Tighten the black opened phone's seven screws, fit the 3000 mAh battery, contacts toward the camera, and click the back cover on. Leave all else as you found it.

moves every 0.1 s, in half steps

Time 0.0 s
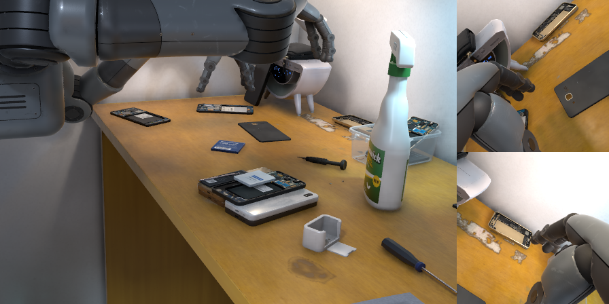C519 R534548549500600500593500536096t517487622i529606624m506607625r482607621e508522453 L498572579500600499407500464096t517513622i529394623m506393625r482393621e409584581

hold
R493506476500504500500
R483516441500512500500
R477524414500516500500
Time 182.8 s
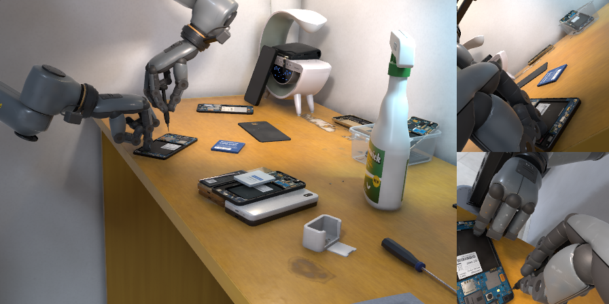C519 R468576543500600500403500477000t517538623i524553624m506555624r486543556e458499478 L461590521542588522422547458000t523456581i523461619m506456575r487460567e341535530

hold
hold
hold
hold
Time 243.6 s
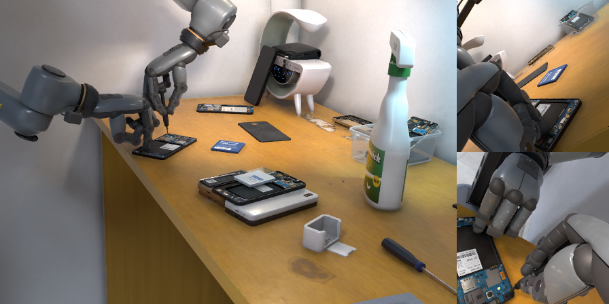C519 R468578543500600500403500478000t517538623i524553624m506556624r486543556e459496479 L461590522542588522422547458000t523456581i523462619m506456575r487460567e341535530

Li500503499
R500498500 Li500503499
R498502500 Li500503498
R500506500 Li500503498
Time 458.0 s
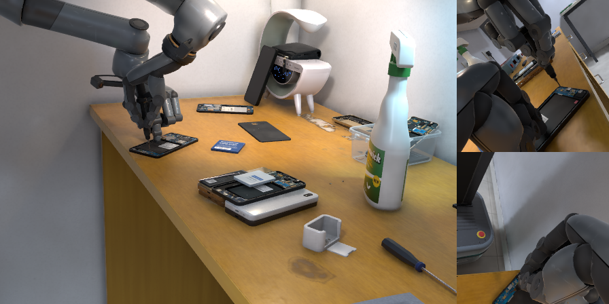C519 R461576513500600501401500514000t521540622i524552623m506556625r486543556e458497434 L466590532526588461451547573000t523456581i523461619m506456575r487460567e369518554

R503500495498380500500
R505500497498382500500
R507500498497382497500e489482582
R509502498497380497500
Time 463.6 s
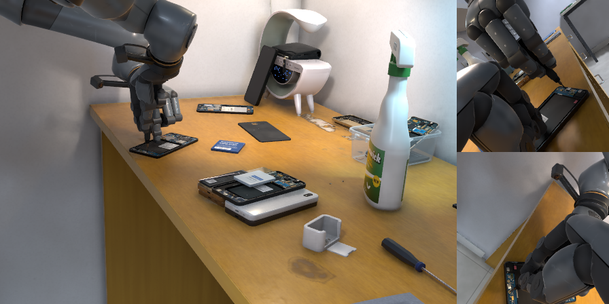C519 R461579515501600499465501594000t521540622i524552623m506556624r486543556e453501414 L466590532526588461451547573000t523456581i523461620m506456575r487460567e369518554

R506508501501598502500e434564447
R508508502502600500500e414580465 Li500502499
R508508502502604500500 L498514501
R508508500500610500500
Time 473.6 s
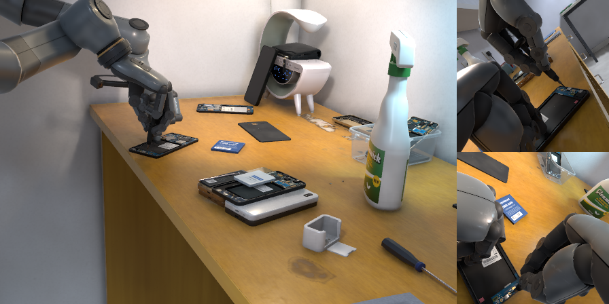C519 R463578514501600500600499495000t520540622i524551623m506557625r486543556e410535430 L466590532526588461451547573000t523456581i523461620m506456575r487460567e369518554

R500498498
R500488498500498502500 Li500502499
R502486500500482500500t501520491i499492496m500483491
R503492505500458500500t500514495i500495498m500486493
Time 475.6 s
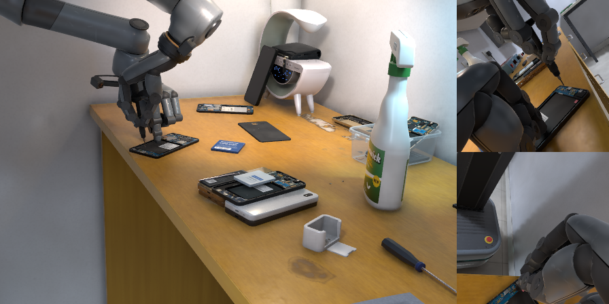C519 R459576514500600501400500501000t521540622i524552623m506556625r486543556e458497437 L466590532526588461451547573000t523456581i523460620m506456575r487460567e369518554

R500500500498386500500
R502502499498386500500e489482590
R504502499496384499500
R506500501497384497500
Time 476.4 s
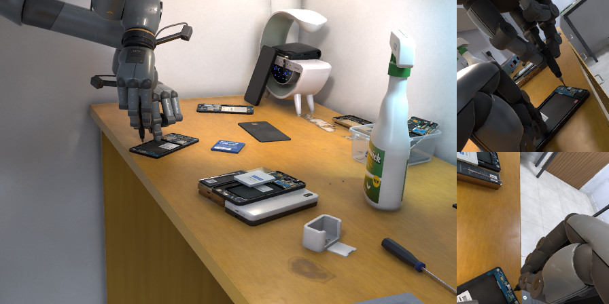C519 R460576515500600500503500400000t521540622i524552623m506556625r486543556e456488462 L466590532526588461451547573000t523456581i523460620m506456575r487460567e369518554

hold
hold
Rt499514494i500494497m500487493 L498514500
hold
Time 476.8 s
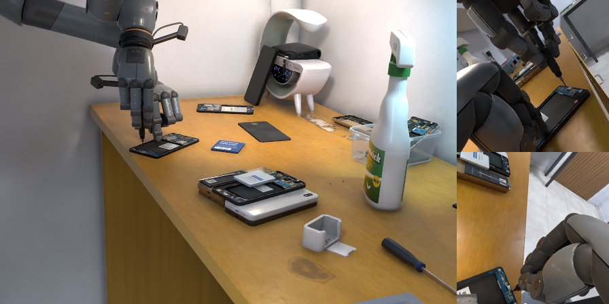C519 R460576514499600500507500400000t521540622i524552623m506556625r486543556e456487462 L466590532526588461451547573000t523456581i523460620m506456575r487460567e369518554

hold
R500506500 L498512500
R499508498
R497508495
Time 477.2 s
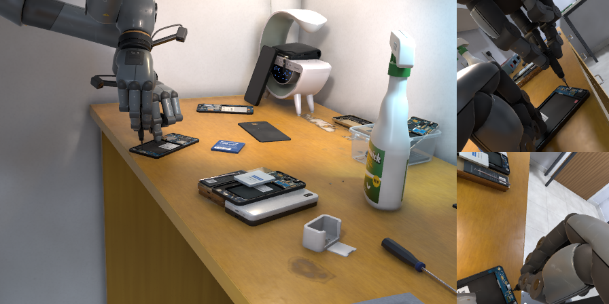C519 R459577514500600500507500400000t521540622i524552623m506556625r486543556e456488462 L466590532526588461451547573000t523456581i523460620m506456575r487460567e369518554

R499508496
R500508498
R500508500 Li500503498
hold
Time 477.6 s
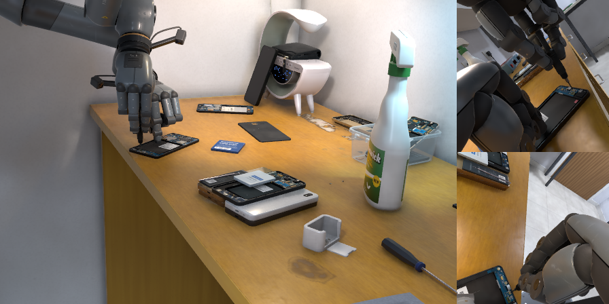C519 R459578513500600500507500400000t521540622i524552623m506556625r486543556e456488462 L466590532526588461451547573000t523456581i523460620m506456575r487460567e369518554

Rt499516494
Rt500518492i499493497m500485492
R502504500500500500500t500521491i499491496m500484491 L498514501i500503499
Rt500522490 Li500503499
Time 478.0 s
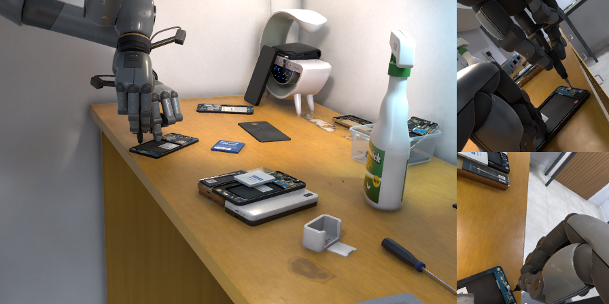C519 R459578513500600500507500400000t521540622i524552623m506556625r486543556e456488462 L466590532526588461451547573000t524456581i523461620m506456575r487460567e369518554

Li500504498
hold
R502504500500504500500 L498512500
R500506500500530500500
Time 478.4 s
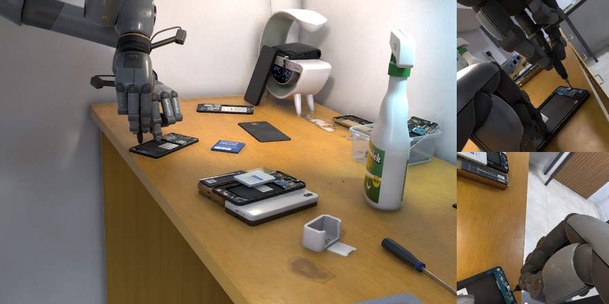C519 R459578513500600500503500400000t521540622i524552623m506556625r486543556e456489462 L466590532526588461451547573000t523456581i523461620m506456575r487460567e369518554

R498506501500562500500
R494506501500590502500
R494508501501608502500e500516482
R496508501501616502500 L498514500
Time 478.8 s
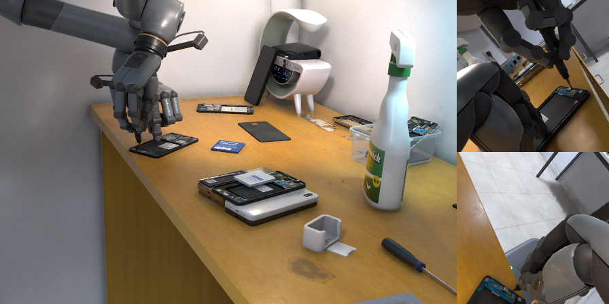C519 R458578514500600501440501420000t521540622i524552623m506556625r486543556e455492460 L466590532526588461451547573000t523456581i523461620m506456575r487460567e369518554

R497508503500618502500
R499508506500618502500
R499508506500618502500e516512417
R501508506501618502500e514508405
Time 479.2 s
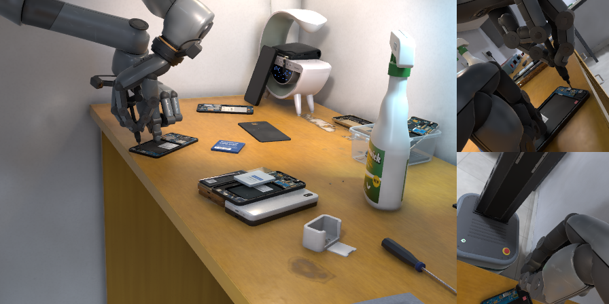C519 R456578515501600500400501493000t521540622i524552623m506556624r486543556e458495447 L466590532526588461451547573000t523456581i523461619m506456575r487460567e369518554

R502508507501618502500e508506397
R505508505500618502500e502504396
R507508506500616502500e495500398
R507508506502608500500e492498412
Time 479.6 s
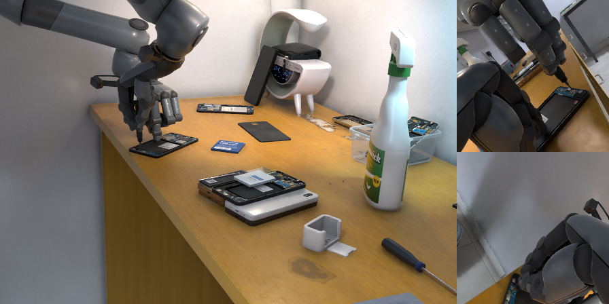C519 R457579516501600499429501570000t521540622i524552623m506556624r486543556e459495426 L466590532526588461451547573000t523456581i523462619m506456575r487460567e369518554

R505510503502598500500e483506424
R504510501501592502500e465534432
R504508501501590502500e449558438
R506508501502590500500e432578449
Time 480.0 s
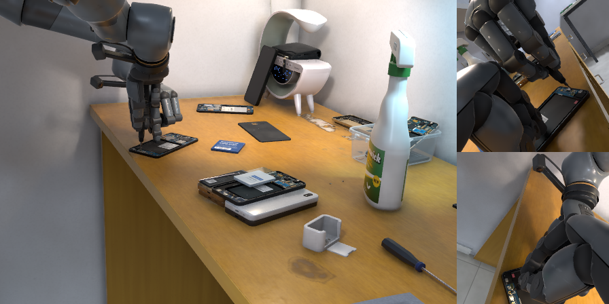C519 R458579517500600499488501599000t521540622i524552623m506556624r486543556e453501412 L466590532526588461451547573000t523456581i523462619m506456575r487460567e369518554

R508508502502596500500e409596466
R508508500502606500500e390606486
R513510499500614500500e384604513
R511508496500618500500e387592541
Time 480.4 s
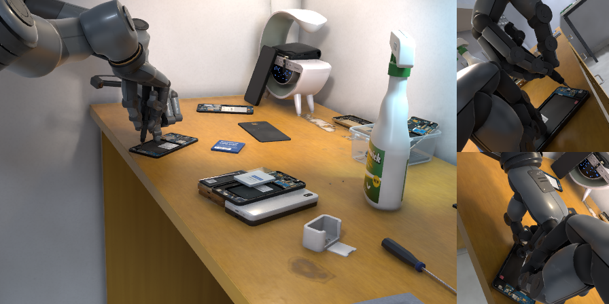C519 R459579517499600500561500579000t521540622i524552623m506556624r486543556e432521409 L466590532526588461451547573000t523456581i523462619m506456575r487460567e369518554

R510508494498618500500e399574562
R508508494498616500500e413556580
R503508495499584498500e443534565
R500508498499540498500
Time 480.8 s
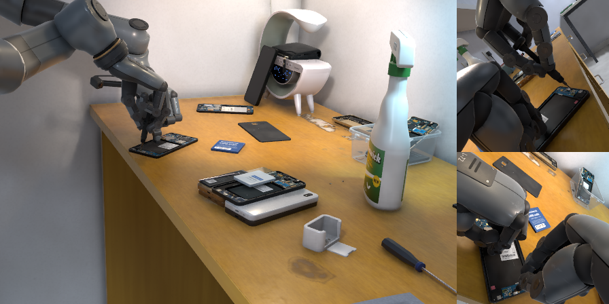C519 R460578516500600500597500523000t521540622i524552623m506556624r486543556e415533422 L466590532526588460451547573000t523456581i523461619m506456575r487460567e369518554

hold
R502508499 Li500503499
hold
Li500502499
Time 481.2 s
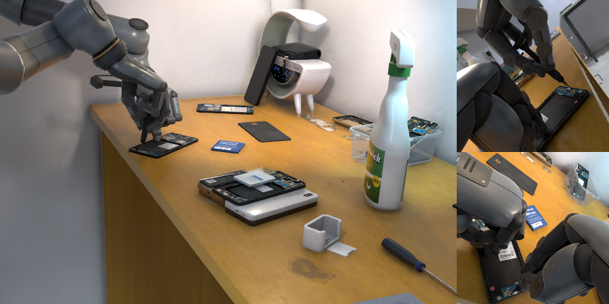C519 R460578516501600500598499521000t521540622i524552623m506556624r486543556e414533424 L466590532526588461451547573000t523457581i523461620m506456575r487460567e369518554

hold
L500514500i500502498
Li500502499
hold
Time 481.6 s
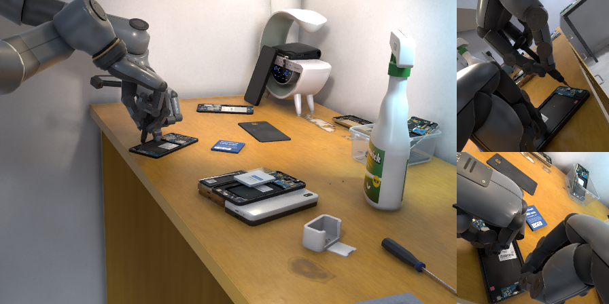C519 R460578516501600500598499521000t521540622i524552623m506556624r486543556e415533424 L466590532526588461451547573000t523456581i523461620m506456575r487460567e369518554

R502500500
R502488500500498502500
R502486500500482500500t499520491
R501492502500460500500t498513495i500495498m500487493 L498512500
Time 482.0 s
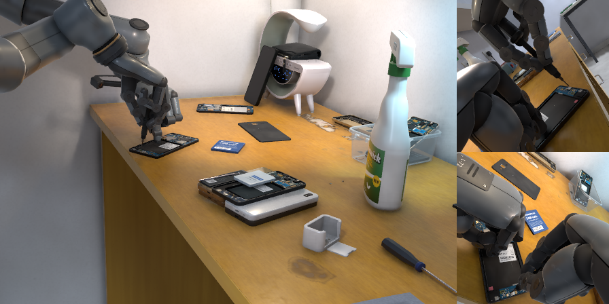C519 R460576516500600500595500530000t521540622i524552623m506556625r486543556e415533422 L466590532526588461451547573000t523456581i523460620m506456575r487460567e369518554

R499500504500428500500
R497500505500400500500t499514494i500494498e572450431
R495498505500386500500t499516493
R495498503500382502500t499519492i499492497m500485492
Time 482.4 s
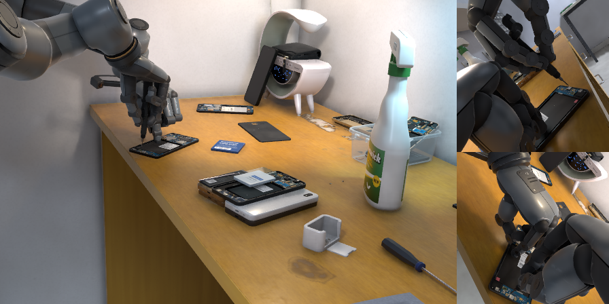C519 R459576517501600499551500586000t521540622i524552623m506556624r486543556e429523410 L466590532526588461451547573000t523456581i523460620m506456575r487460567e369518554

R495498503500388502500t500521491i499491496m500484491
R496496501501400502500t500522490
R498498500501406502500
R499500498500406502500
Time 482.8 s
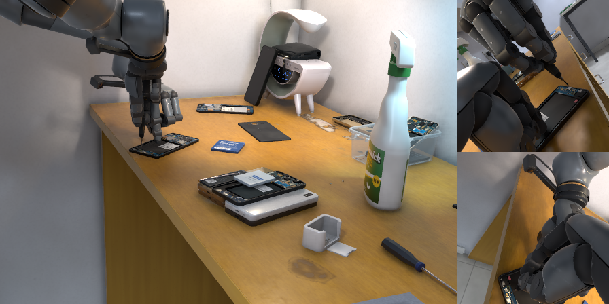C519 R457576517501600500479501598000t521540622i524551623m506556624r486543556e450504409 L466590532526588461451547573000t523456581i523460621m506456575r487460567e369518554

R500500498500406500500
R499498498500400502500 Li500502499
R497498497500392502500
R496498499500386502500
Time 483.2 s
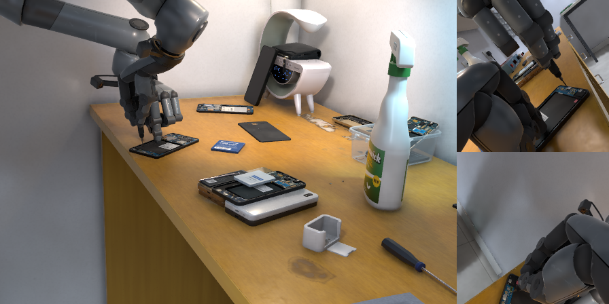C519 R457576516501600501418501557000t521540622i524551623m506556624r486543556e458496423 L466590532526588461451547573000t523456581i523460621m506456575r487460567e369518554

R499498498498384501500
R501498496498382501500
R503500495498380500500
R505502495498380500500
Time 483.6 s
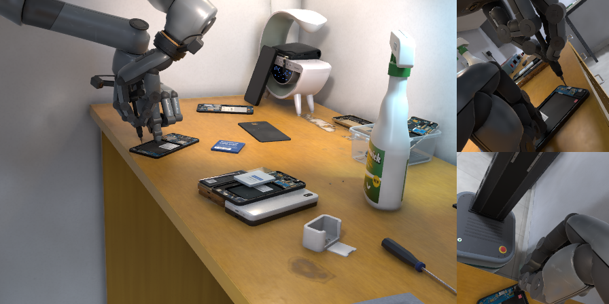C519 R457576515500600501401500485000t521540622i524551623m506556624r486543556e458495444 L466590532526588461451547573000t523456581i523459621m506456575r487460567e369518554

R507502498496380499500e483484588
R507502498497382497500
R509500498497382497500
R508502500499380498500e496480536
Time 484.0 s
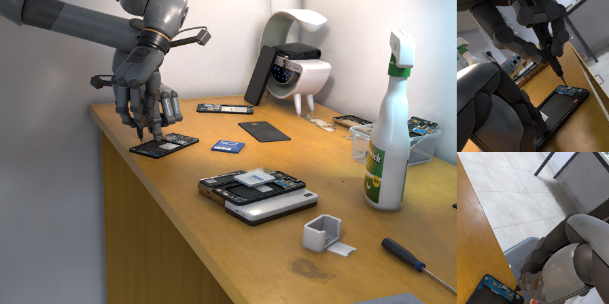C519 R459576514500600501447501415000t521540622i524551623m506556624r486543556e455493459 L466590532526588461451547573000t523456581i523459621m506456575r487460567e369518554

R508502502499380498500e504466526
R506502501498412500500e507462520
R504500501498460500500
Li500503498
